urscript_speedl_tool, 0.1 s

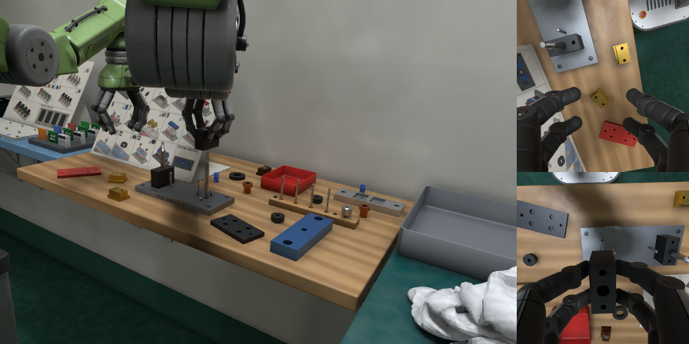R -103 211 888, -1 100 0, -86 -1 51, 19, tips 18 -17 145, 18 18 146, -18 18 146, -18 -17 146. L -322 225 962, 0 100 0, -73 0 -68, 49, tips 19 33 147, 18 -32 147, -18 -32 147, -18 32 146. Base. Camera 388, 2 32 95, 100 -7 0

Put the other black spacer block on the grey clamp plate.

speedl(in_tool([-0.006, 0.002, 0.093, 0.00, 0.00, 0.00]), a=5) # right
rq_move(246) # right
set_thumb([0.000, 0.000, 0.000]) # right
set_index([0.000, 0.000, 0.000]) # right
set_middle([0.000, 0.000, 0.000]) # right
set_ring([0.000, 0.000, 0.000]) # right
speedl(in_tool([0.000, 0.000, 0.000, 0.00, 0.00, 0.00]), a=5) # left
rq_move(115) # left
set_thumb([0.000, 0.000, 0.000]) # left
set_index([0.000, 0.000, 0.000]) # left
set_middle([0.000, 0.000, 0.000]) # left
set_ring([0.000, 0.000, 0.000]) # left
set_base([0.000, 0.000, 0.00])
